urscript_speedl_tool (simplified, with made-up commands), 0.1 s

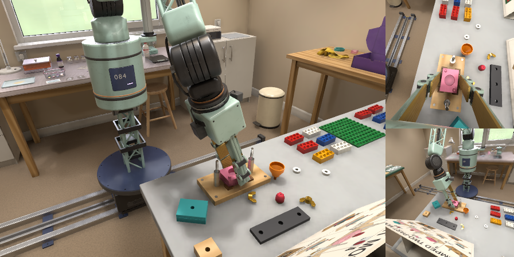R 102 447 553, 29 94 16, 46 0 -89, 66. Camera 500, -2 49 87, 100 3 0

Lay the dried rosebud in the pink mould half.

speedl(in_tool([0.049, -0.002, -0.142, 0.00, 0.00, 0.00]), a=5)
rq_move(160)
